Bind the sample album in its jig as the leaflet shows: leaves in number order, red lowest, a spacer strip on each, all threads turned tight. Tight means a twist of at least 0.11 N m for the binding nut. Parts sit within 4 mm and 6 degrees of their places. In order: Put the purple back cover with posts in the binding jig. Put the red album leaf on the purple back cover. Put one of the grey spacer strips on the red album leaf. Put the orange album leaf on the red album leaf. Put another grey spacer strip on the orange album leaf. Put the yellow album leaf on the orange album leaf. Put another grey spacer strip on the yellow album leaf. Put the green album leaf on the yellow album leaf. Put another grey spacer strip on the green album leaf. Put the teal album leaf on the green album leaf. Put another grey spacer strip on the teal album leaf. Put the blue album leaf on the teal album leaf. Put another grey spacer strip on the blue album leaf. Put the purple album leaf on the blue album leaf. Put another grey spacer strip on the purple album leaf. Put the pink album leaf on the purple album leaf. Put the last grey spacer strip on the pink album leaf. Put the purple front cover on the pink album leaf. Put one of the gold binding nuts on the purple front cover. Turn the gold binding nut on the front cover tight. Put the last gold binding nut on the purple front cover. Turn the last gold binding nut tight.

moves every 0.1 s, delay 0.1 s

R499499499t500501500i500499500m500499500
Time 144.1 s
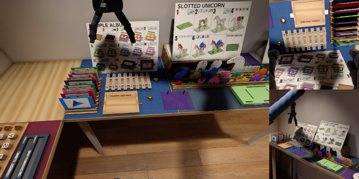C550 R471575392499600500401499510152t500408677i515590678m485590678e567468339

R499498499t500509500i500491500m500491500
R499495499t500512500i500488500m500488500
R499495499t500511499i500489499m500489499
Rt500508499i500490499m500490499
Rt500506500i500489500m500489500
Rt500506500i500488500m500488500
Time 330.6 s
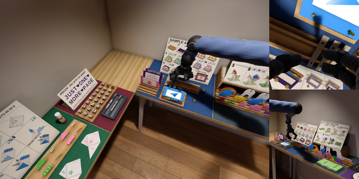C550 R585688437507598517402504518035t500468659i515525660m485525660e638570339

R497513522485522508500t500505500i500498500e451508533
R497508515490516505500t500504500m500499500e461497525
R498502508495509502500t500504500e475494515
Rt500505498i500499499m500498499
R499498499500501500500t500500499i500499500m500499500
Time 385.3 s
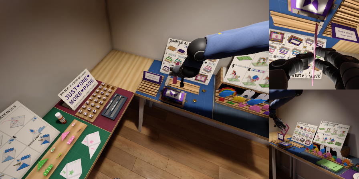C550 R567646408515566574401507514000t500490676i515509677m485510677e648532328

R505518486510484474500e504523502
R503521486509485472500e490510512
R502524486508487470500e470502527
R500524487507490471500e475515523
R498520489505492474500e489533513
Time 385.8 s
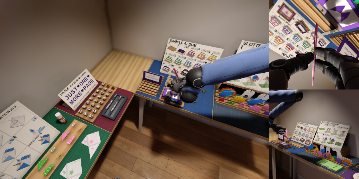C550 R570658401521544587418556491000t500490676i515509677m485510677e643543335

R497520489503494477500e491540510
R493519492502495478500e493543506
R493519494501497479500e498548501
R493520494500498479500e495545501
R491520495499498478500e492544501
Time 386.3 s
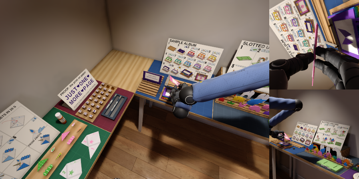C550 R570669397529531590450586487000t500490676i515509677m485510677e644570334

R489523495497499477500e492549498
R490523496497500478500e490548498
R492518497497501482500
R493512498498501488500
R496505498499500494500
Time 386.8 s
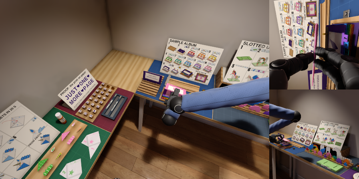C550 R566680396541524588486597480000t500490676i515509677m485510677e641595331

hold
hold
hold
hold
R499502502
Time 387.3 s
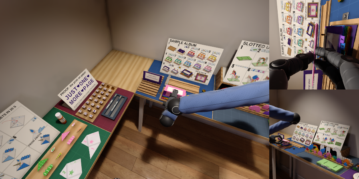C550 R565681395541524588489597479000t500490676i515509677m485510677e640595331

R500505504500499500500
R500506504500499499500
R500506503
R500506501
R500506499
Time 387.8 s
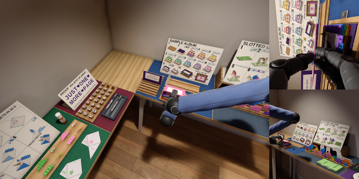C550 R566685398540523589490597479000t500490676i515509677m485510677e637594334

R499506499
R499506499
R499504500
R500501501
R500499502
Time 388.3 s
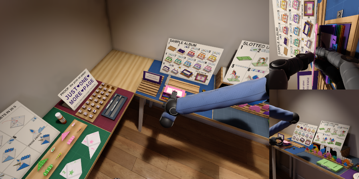C550 R566688398540523589490597479000t500490676i515509677m485510677e636595335

R499499502
R498499500
R498498499
R498498498
R498498497
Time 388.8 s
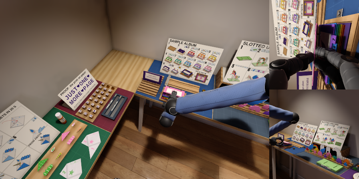C550 R566688398540523588490597479000t500490676i515509677m485509677e636595335

R499499498
R500499500
R500499501
R500499501
hold
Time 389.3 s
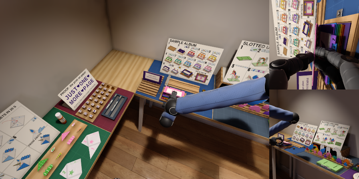C550 R566689398540523588490597479000t500490676i515509677m485509677e635595335

hold
Rt500517492i500485494m500485494
Rt500506497i500495498m500495498
Rt500499500i500501500m500501500
Rt500498500i500502500m500502500
Rt500497500i500503500m500503500
Rt500497500i500504500m500504500
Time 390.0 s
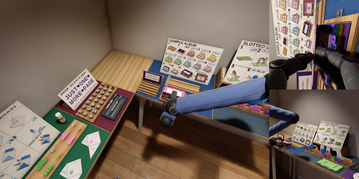C550 R566689399540523588490597479003t500486676i515512678m485512678e635595335

Rt500497500
Rt500499500i500504500
Ri500504501
Ri500505501
Ri500506501
R499501498
R498502496
R496502493i500507503
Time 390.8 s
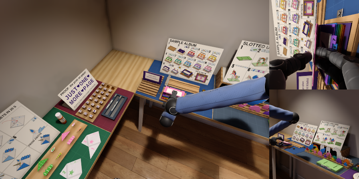C550 R566689399540523588490597479007t500484676i515512676m485515678e635595335

R495501488i500508503
R493498484i500507503
R491492482i500501500
R491480483498499501500i500497499
R493469487496499502500t500499500m500501500
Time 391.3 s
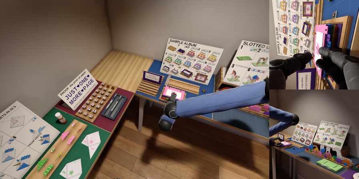C550 R563688391540524588489597478010t500484676i515519679m485515678e639599331

R496466492496500502500t500498500
R498469496497500501500
R498470499497500501500i500501500
R498472499498499501500i500501500
R499482498499499501500
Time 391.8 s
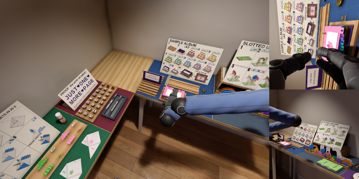C550 R562671389540533586486594470011t500482676i515516678m485516678e650599319

hold
hold
hold
Rt500499500m500501500
Rt500489505i500510504m500511504
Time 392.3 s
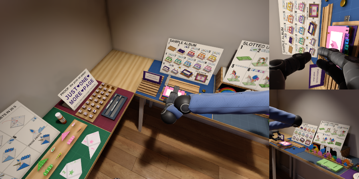C550 R561668389539534586486594470012t500482676i515517678m485516678e651599318

Rt500468508i500531506m500535507
Rt500446504i500557503m500550504
Rt500444497i500555499m500555498
Rt500460493i500539494m500542493
Rt500479495i500522494m500525494
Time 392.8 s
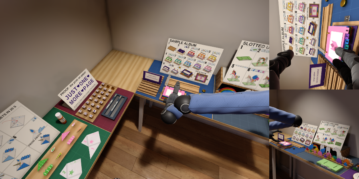C550 R562668389539533586486594470129t500423681i515576683m485574683e651599319

Rt500489496
hold
R499498500t500503499i500497499m500497499
R501496504500500505500t500512500i500488500m500488500
R504494508500500511500t500513500e511477497
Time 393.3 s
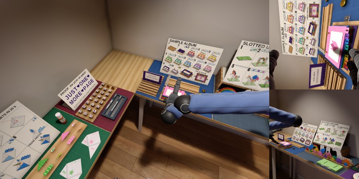C550 R562668389538534586485594470152t500411677i515587678m485587678e652597318

R508492513499500517500t500511500i500489500m500489500e516467495
R511491517498501520500t500507500i500489500m500490500e519459493
R515493521497502523500t500506500i500489500m500490500e517452495
R518496526495504525500t500505500i500489500m500490500e518448492
R522499531492507526500t500506500i500489500m500490500e519456486
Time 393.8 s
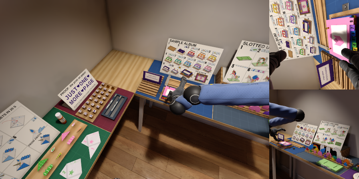C550 R568665399526547584451582470119t500427677i515568678m485569679e660575316

R525504535489509527500t500507500i500489500m500490500e517475481
R526509539486512526500t500508500i500489500m500489500e512492486
R527515543483515525500t500508500i500489500m500489500e503498497
R524520545481518524500t500509500i500489497m500489500e490499512
R517522543480519520500t500509499i500488491m500489494
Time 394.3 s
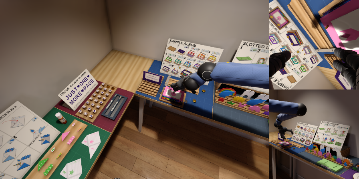C550 R582673420514574566412540473091t500438677i515551678m485553679e662570314

R511521538480519516500t500509500i500488486m500488489
R502520534480520513500t500509500i500488485m500487483
R495518532480521512500t500512493i500489490m500489487
R486517529481521510500t500512489i500490496m500490493
R479516527482522508500t500511485i500494499m500490498
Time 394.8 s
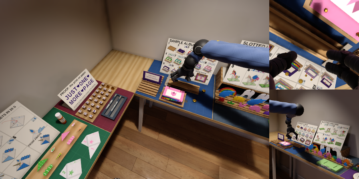C550 R586685439506595530400506502054t500455673i515531660m485532661e642575334

R471514524484522506500t500511488i500495500m500495500e434511547
R466511521486521504500t500509493i500496500m500495500
R467507517489518503500t500507497m500498500
R474505509492513502500t500505500e452502524
R485501504496507501500t500505500e469494517
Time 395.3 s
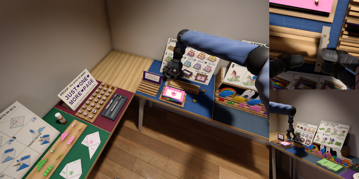C550 R570693450500600502408500539031t500470658i515524660m485524660e612579354

R494498502499503500500t500504500
Rt500504499i500498499m500498499
Rt500500499i500499500m500499500
Rt500501500i500501500
R499501499
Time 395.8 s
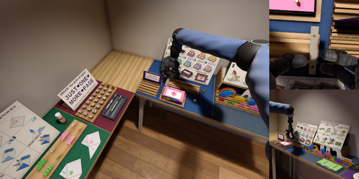C550 R568693451500600500410500543026t500475658i515523660m485523660e609577356

R499508499t500500501i500501500e492499503
R499513499e490499504
R500513500e490505504
R500513499
R499512499
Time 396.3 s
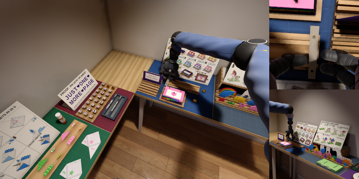C550 R568699451500600499410500543026t500475659i515524660m485523660e607578356

R499509499
R499505498
R499503498m500501501
hold
Rt500505500i500496501m500496501
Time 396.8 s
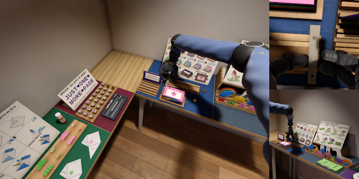C550 R568702452499600500410499543025t500475659i515523659m485522659e607579357

hold
Rt500505500i500496501m500496501
Rt500504500i500495500m500496500
Ri500495500m500496500
Rt500503500i500495500m500496501
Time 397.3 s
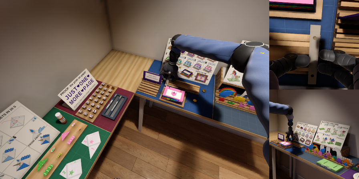C550 R568703452499600500410499543014t500481659i515517660m485517659e607579356

Rt500499500i500500501m500496501
Rm500495500
Ri500501499m500495500
Rm500495500
Rm500495500
Rm500495500
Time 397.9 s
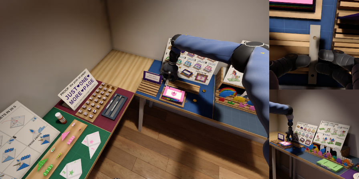C550 R568702452499600501409499542012t500481659i515517660m485513660e607579356

Rm500495500
Rm500494500
Rt500502499m500499499
Rt500504498i500498499m500498498
Rt500504498i500497499
Rt500503499m500498500
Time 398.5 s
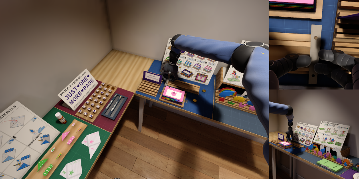C550 R568703452499600501410499543007t500484657i515516659m485511659e607579356

Rm500499500
Rm500499500
Rt500501500i500498500m500499500
hold
Rt500501500
Rt500501500i500498500
Ri500498500m500499501
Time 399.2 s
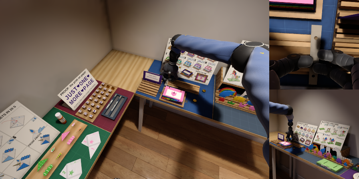C550 R568703452499600500410499543002t500486657i515515659m485508659e607579356

Rt500501500
Ri500498500
Rt500499500i500499500m500501500
Rt500495501i500503501m500507501
Rt500490501i500507501m500513501
Rt500490501i500508501m500513501
Rt500492501i500508501m500515502
Rt500497500i500507501m500514502
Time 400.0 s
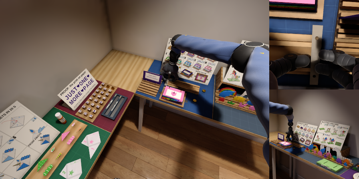C550 R568703451499600500410499543019t500477658i515520659m485516658e607579356

Ri500506501m500512502
Ri500505502m500509502
R497495499i500504502m500507503
R498486499m500505503e495491503
R498478499i500500501m500501501e495481506
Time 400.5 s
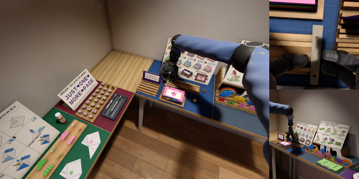C550 R568702451499600500410499543030t500475658i515526661m485529661e607577356

R499474498i500498499m500495499e498479504
R499479498i500497499m500494499
R500489499
R500498499
hold
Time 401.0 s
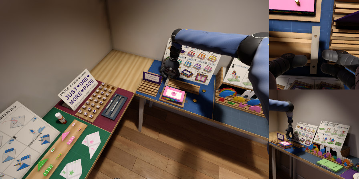C550 R568693451500600500410500543027t500475658i515524660m485524660e609571357

hold
R498505499
R497512499
R497515500
R497514501
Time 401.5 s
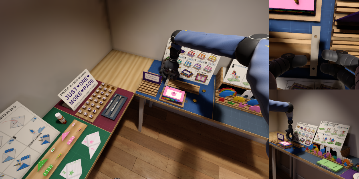C550 R568697451500600499410500543027t500475658i515524660m485524660e606574357

R498512499
R499511498
R500506498
R500503499
R499503499t500503500i500495500m500496500
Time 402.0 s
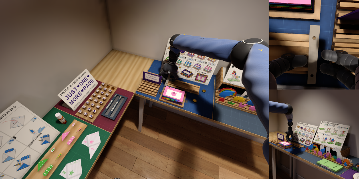C550 R567703452499600500410500543026t500475658i515523660m485523659e605577357

R499503499m500496501
Rt500503500
Rt500504500i500496500m500497501
Ri500496501m500497501
Rt500504500i500496501m500497501
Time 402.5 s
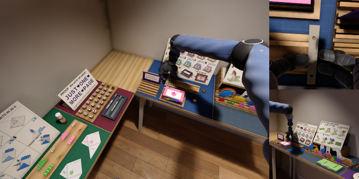C550 R567703452499600501409499542016t500479659i515518659m485518659e606577357

Rt500504500i500496500m500497501
Rt500499500i500499500m500496501
hold
Rm500495500
hold
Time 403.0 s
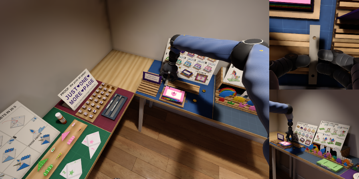C550 R567703452499600501409499542013t500480659i515516660m485515660e606577357

Ri500501500m500495500
hold
Rm500495500
Rt500502499i500498499m500499499
Rt500504499i500497499m500498499
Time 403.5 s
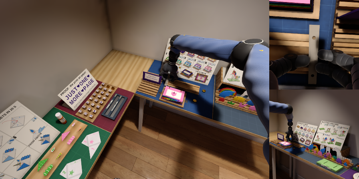C550 R567703452499600501409499542012t500480659i515516660m485513660e606577357

hold
Rt500503499
Ri500498499
Rm500497499
Rt500501500
Ri500499500
Rm500497500
hold
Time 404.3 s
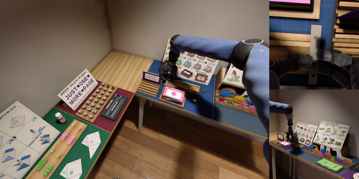C550 R567703452499600501409499542004t500486657i515511659m485513660e606577357

Rt500501500i500499500
Rm500496500
Ri500499500
Ri500499500
Ri500499500m500496499
Rt500501500
hold
Ri500499500m500496499
R501502497
R501501497
Rm500496499
hold
Rt500501500m500497500
R499500499i500499500
